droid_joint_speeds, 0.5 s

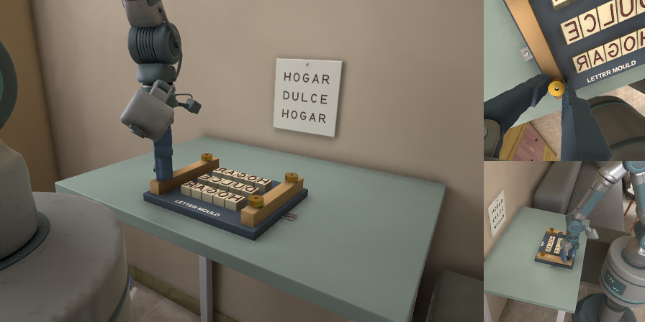R joints 35 23 134 -6 26 -124, 325 -218 58, -7 -1 -100, -99 -8 7, 26. Torso joints 151. Base. Camera -348 -220 311, 92 -22 -32, -22 -97 2

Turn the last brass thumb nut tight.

[0.03, 0.00, 0.00, 0.34, 0.00, 1.85, 0.83, 0.000, 0.000, 0.000, 0.000]
